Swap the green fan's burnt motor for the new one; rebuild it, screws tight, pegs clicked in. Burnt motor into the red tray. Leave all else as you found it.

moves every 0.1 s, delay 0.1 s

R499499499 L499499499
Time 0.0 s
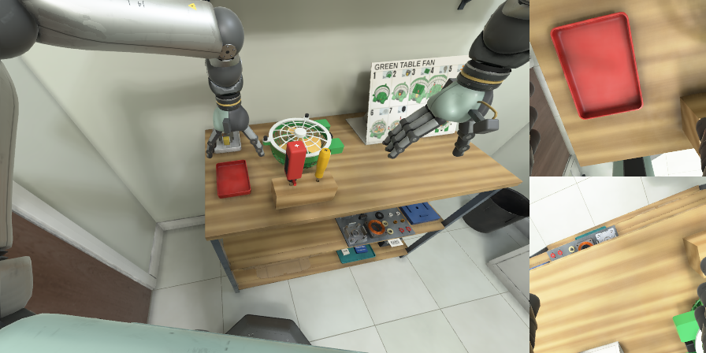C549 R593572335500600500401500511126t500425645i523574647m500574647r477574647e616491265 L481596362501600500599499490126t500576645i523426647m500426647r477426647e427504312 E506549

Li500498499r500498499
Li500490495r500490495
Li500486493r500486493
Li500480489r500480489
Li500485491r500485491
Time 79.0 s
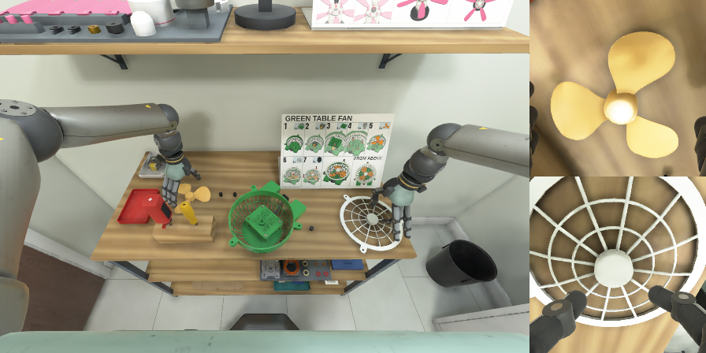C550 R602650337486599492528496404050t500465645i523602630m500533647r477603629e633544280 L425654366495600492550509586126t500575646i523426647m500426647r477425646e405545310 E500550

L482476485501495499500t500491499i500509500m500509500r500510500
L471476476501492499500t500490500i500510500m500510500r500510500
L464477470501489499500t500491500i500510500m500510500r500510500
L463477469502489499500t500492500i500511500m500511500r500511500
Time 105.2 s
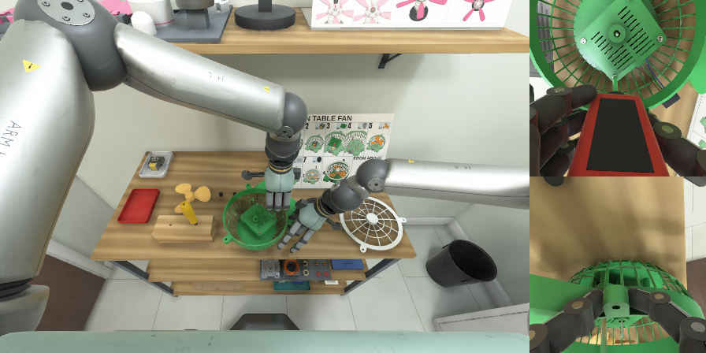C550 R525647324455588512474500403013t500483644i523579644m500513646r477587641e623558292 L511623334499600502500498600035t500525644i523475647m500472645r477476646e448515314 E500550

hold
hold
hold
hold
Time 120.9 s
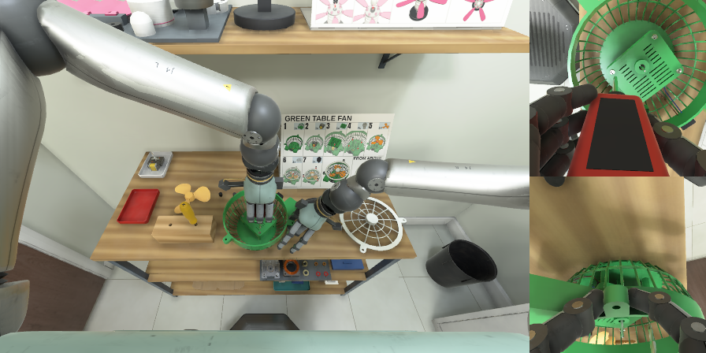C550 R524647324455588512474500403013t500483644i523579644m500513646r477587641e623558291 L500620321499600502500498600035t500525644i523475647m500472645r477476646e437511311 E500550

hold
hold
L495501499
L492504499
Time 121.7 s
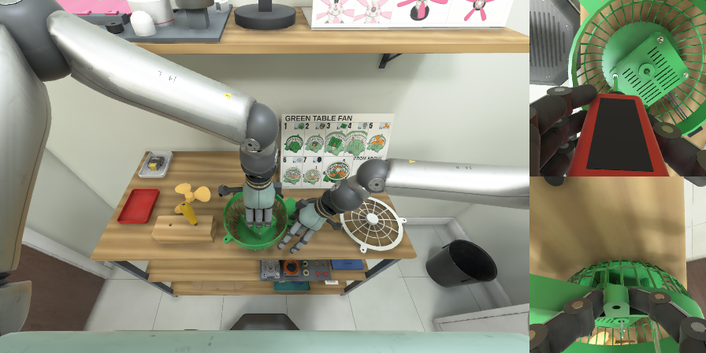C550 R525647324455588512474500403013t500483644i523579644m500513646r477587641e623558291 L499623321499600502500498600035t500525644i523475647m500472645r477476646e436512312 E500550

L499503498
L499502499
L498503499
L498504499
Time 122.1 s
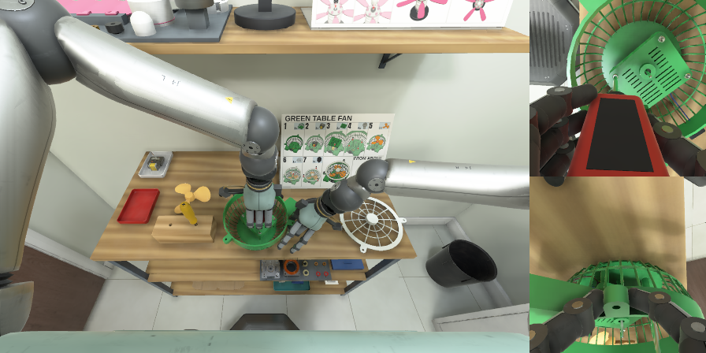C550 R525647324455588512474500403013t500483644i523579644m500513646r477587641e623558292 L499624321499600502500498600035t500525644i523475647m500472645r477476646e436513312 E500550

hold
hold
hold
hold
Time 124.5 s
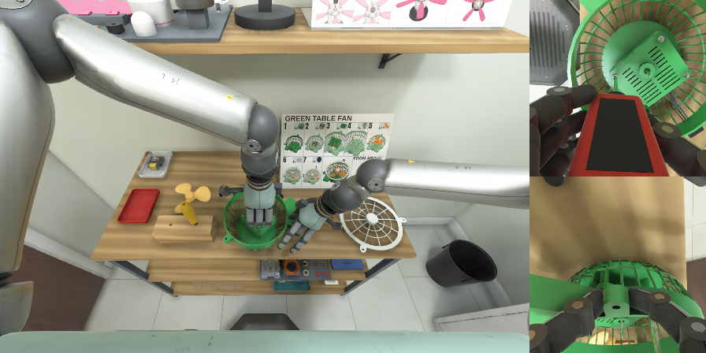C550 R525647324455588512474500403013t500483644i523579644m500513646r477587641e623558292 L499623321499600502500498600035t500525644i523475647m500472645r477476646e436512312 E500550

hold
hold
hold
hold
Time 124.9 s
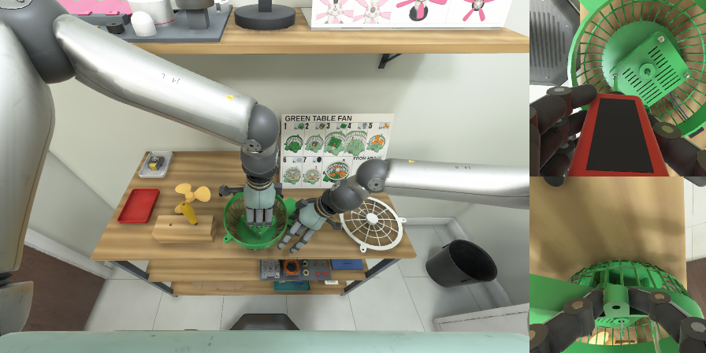C550 R525647324455588512474500403013t500483644i523579644m500513646r477587641e623558292 L499623321499600502500498600035t500525644i523475647m500472645r477476646e436512312 E500550

hold
hold
hold
hold
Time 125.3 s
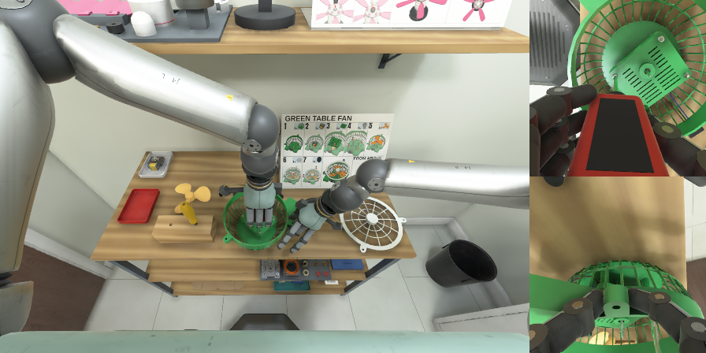C550 R525647324455588512474500403013t500483644i523579644m500513646r477587641e623558292 L499623321499600502500498600035t500525644i523475647m500472645r477476646e436512312 E500550

hold
hold
hold
Rt500517493m500476489 L498502498
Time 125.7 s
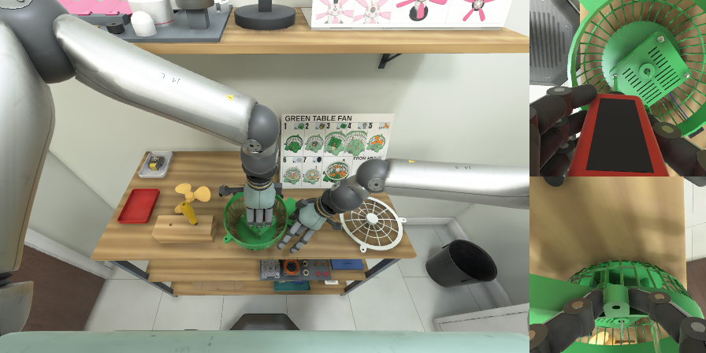C550 R525647324455588512474500403013t500483644i523579644m500513646r477587641e623558292 L499623321499600502500498600035t500525644i523475647m500472645r477476646e436512312 E500550

Rt500502499m500497499 L498497498
Rt500499500m500500501 L498491499
Rm500500499 L499487498
Rt500499500 L499490498
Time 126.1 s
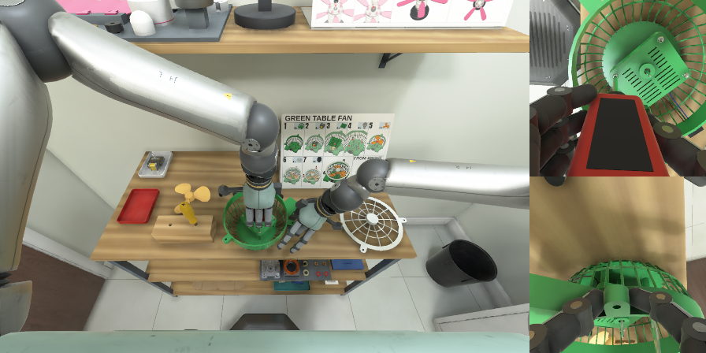C550 R525647324455588512474500403017t500481644i523579644m500516647r477587641e623558291 L498621321499600502500498600035t500525644i523475647m500472645r477476646e435511311 E500550

Rm500500499
Rt500496500m500503500
Rt500491500i500511494m500510500r500508495
Rt500489500i500517490r500512492
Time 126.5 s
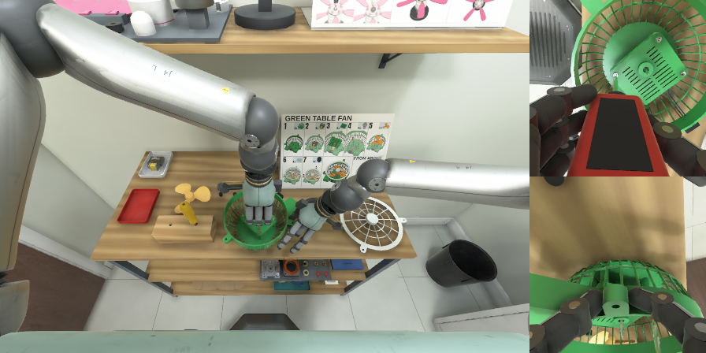C550 R525647324455588512474500403020t500479644i523579644m500517646r477587641e623558291 L498620321499600502500498600035t500525644i523475647m500472645r477476646e435510311 E500550

Rt500489500i500516490m500506500r500511492
Rt500491501i500513491m500502501r500509493
Ri500508494r500504496
Ri500506495r500504496
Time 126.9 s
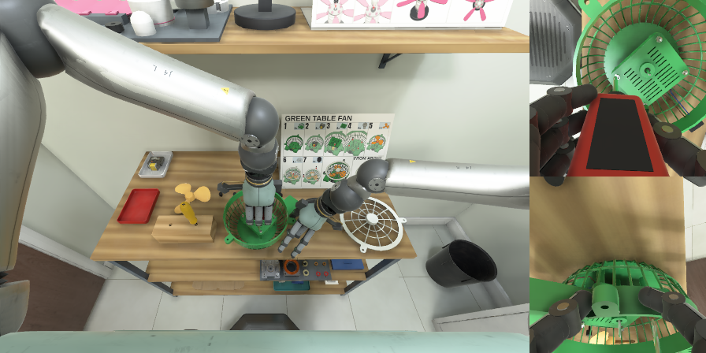C550 R525647324455588512474500403037t500471644i523596634m500525646r477598633e623558291 L499620321499600502500498600035t500525644i523475647m500472645r477476646e435510311 E500550

Rr500504496
R499498499t500498501r500504496 L498497498
R502488499 L491489494
R502477498t500499501 L482479489
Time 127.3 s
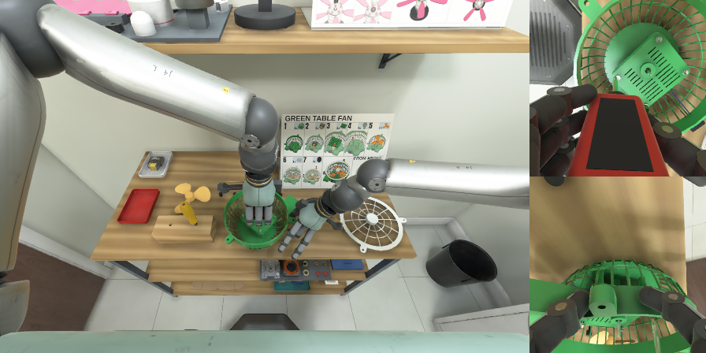C550 R525646324455588512474500403039t500468645i523602629m500525647r477598633e624557291 L498619320499600502500498600035t500525644i523475647m500472645r477476646e433509310 E500550

R494469499499503496500t500500501 L470473482
R483468502497508492500t500504500 L460473478e458483481
R469482508495513488500t500505500r500504496 L455481479499499499500e456487479
R459498512493518484500t500505499 L454489483e456494479
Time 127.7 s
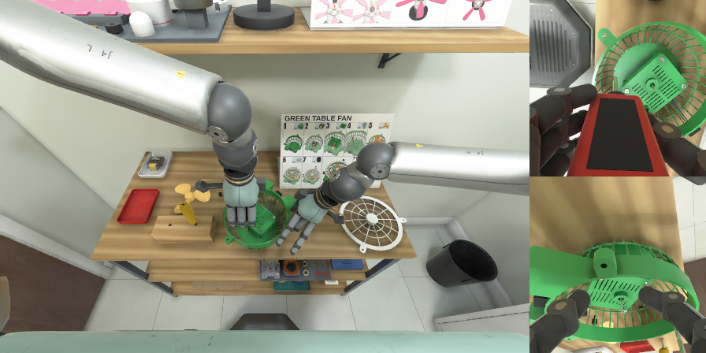C550 R522636325460591513469500405039t500468646i523602629m500525647r477598633e619551296 L487610314499600502500498600035t500525644i523475647m500472645r477476646e421504305 E500550

R455507514490520482500 L453494493499500500500e456500479
R454507515489521482500 L451496504e456504478
R458506512490520484500r500504496 L448496510e455507475
R467505508491516488500e427493512 L448496512499500500500e457509473
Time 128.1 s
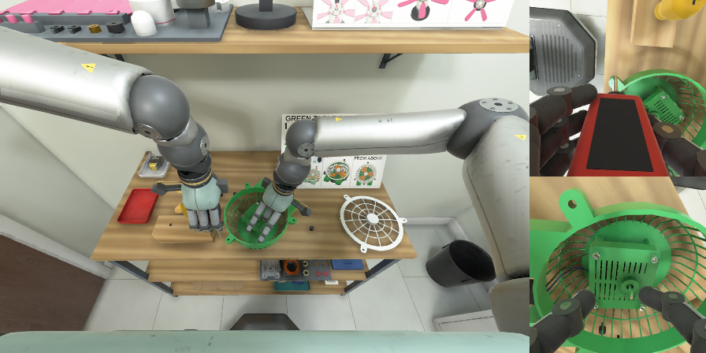C550 R506637331487599508443499418035t500473645i523602629m500525647r477597634e584546316 L467607311500600501499499600035t500525644i523475647m500472645r477476646e402503295 E500550

R479504505494510493500e452492505 L447495512e460511471
R492501502498504497500 L448495512e464511471
L452495511e471511474
Rr500504497 L457495511500500501500e477511478
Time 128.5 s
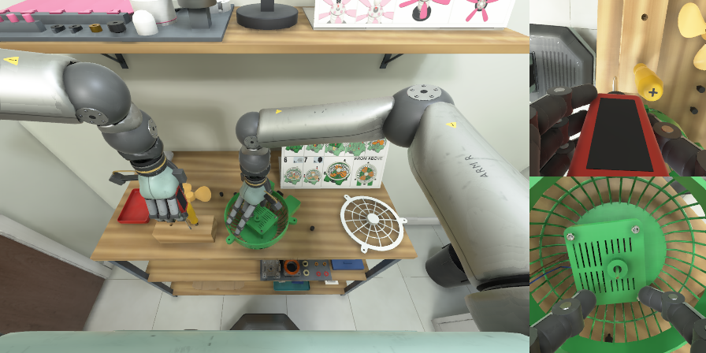C550 R497638334500600500430500428034t500473645i523602629m500525647r477597634e564543319 L445606317501600500500500600035t500525644i523475647m500472645r477476646e384507282 E500550

L467496509e485508485
L478497505e492505492
Rr500504496 L489498502500500501500e497502497
L497498500e501500501
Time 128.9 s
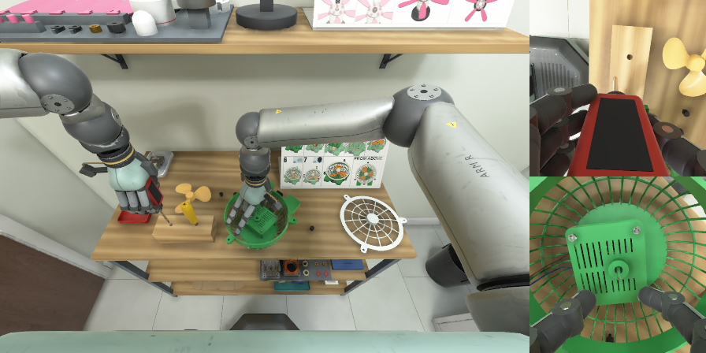C550 R497639334500600500430500428034t500473645i523602629m500525647r477599632e564544319 L429605321501600500500500600035t500525644i523475647m500472645r477476646e376511274 E500550

Rr500504497
Rr500503498
Rr500503497
hold
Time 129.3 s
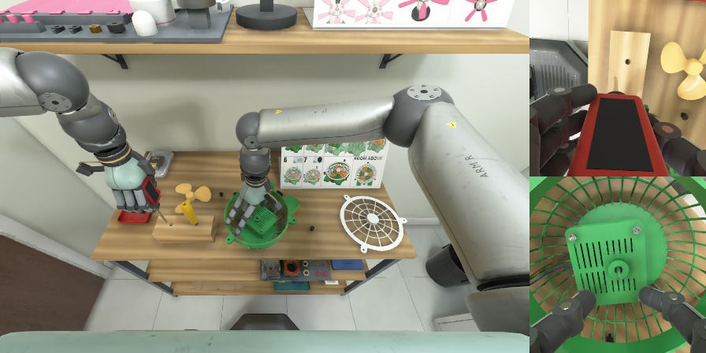C550 R497639334500600500430500428034t500473645i523602629m500525647r477602630e564544319 L428605322500600500500500600035t500525644i523475647m500472645r477476646e375511274 E500550

Rr500502498
R502499498 L503498499
hold
R502499499
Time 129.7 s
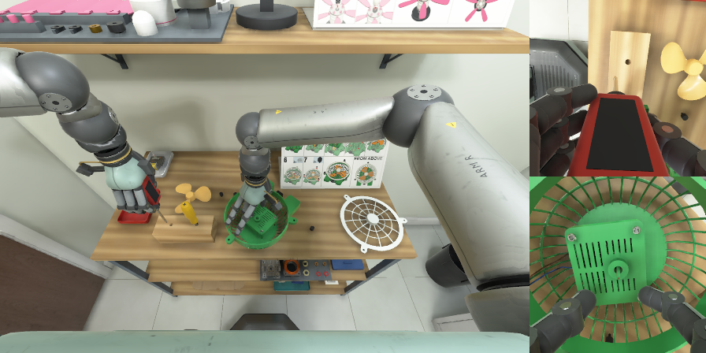C550 R497639334500600500430500428034t500473645i523602629m500525647r477601631e564544319 L428605322500600500500500600035t500525644i523475647m500472645r477476646e376511274 E500550

hold
hold
Rm500501500
Rt500492503i500496504m500508502r500498502
Rt500476505i500486510m500524504r500488508
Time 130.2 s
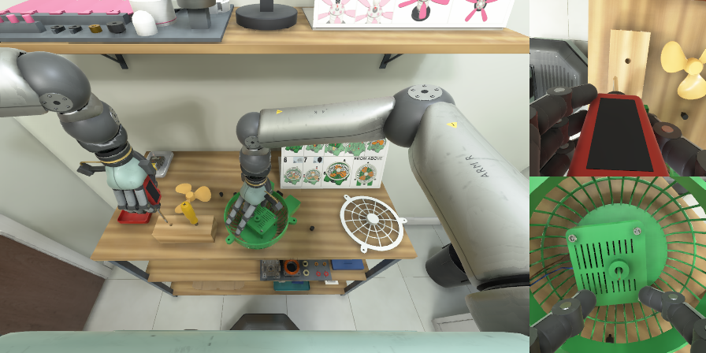C550 R497639334500600500430500428037t500472645i523602630m500527647r477600631e564544319 L428605322500600500500500600035t500525644i523475647m500472645r477476646e376511274 E500550

Rt500464503i500477515m500537502r500479513
Rt500461498i500476513m500536498r500477512
Ri500484508m500527496r500484508
Rt500482496r500492504
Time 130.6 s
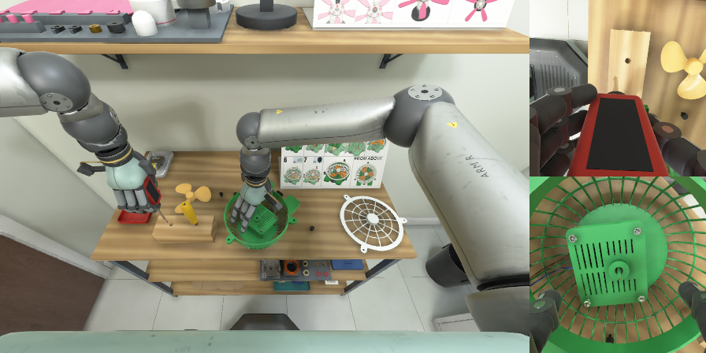C550 R497639334500600500430500428116t500433648i523577645m500567649r477577645e564544319 L428605322500600500500500600035t500525644i523475647m500472645r477476646e376511274 E500550

Rt500491497m500507498
hold
R501500499t500500499i500497500m500499499r500497500
R501503499t500504499i500494500m500495500r500494500
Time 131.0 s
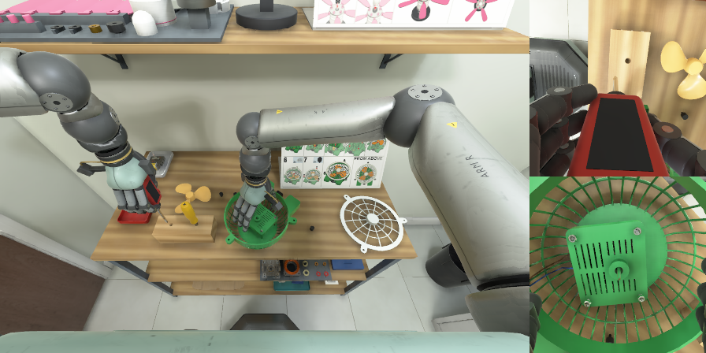C550 R497639334500600500430500428126t500426645i523573647m500573647r477573647e564544319 L428605322500600500500500600035t500525644i523475647m500472645r477476646e376511274 E500550

R501506499t500507500i500491500m500492500r500491500e496498500
Rt500509500i500494500m500490500r500490500
Rt500503500i500495500m500496500r500496500
Rt500501500i500496500m500496500r500497500
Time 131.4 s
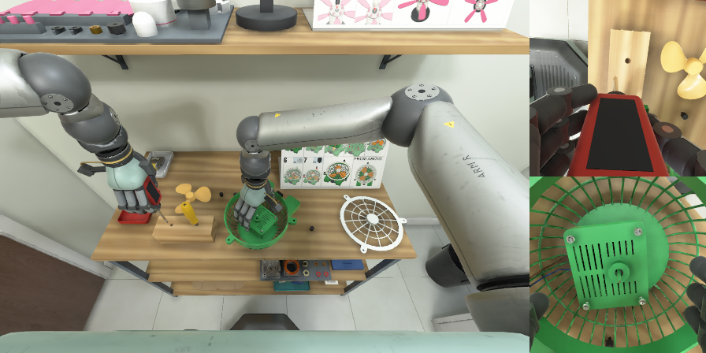C550 R497641334500600500430500428112t500434646i523565647m500563647r477563647e563543319 L428605322500600500500500600035t500525644i523475647m500472645r477476646e376511274 E500550

Rt500501500
hold
Rt500503500
Rt500505500i500497500m500498500r500497500 Le501504500
R502506499t500500499i500499500m500500499r500499500e499503500
R503515500500499500500t500503500i500498500m500498500r500498500e495500500
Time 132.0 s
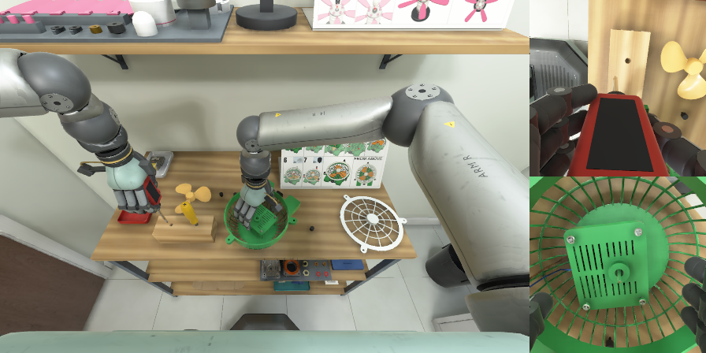C550 R497640334500600500430500428106t500437646i523561647m500561647r477561647e564543319 L428604322500600500500500600035t500525644i523475647m500472645r477476646e376511274 E500550

R503520501500498500500t500499499i500501500m500501500r500501500e493503500
R503522502500498500500e495509501
R503521500500498500500
R502516499
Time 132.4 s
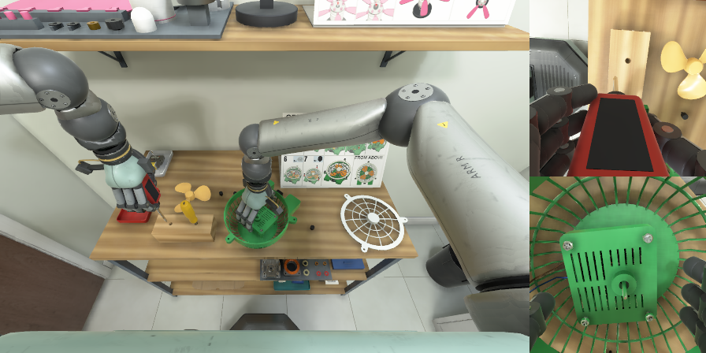C550 R498649335501600500432500427106t500437645i523561647m500561647r477561647e562545319 L428604322500600500500500600035t500525644i523475647m500472645r477476646e376511274 E500550

R502513499
R501512499
R501509499
hold
